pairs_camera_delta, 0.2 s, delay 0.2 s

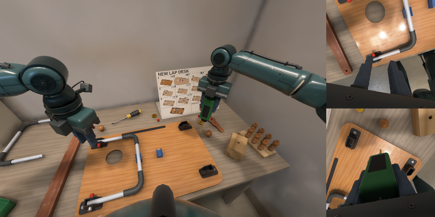R 190 -6 538, -1 77 64, 82 37 -44, 42. L -226 96 382, 0 77 64, 95 20 -25, 28. Base. Head 0 40. Camera 593, 0 -77 -64

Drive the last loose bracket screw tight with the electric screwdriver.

R: position x=-18 y=-36 z=+68 rotation rx=+0.5 ry=+8.2 rz=+6.0 grip=-10 | L: position x=+0 y=+0 z=+0 | base forward=+0 left=+0 turn_left=+0.0
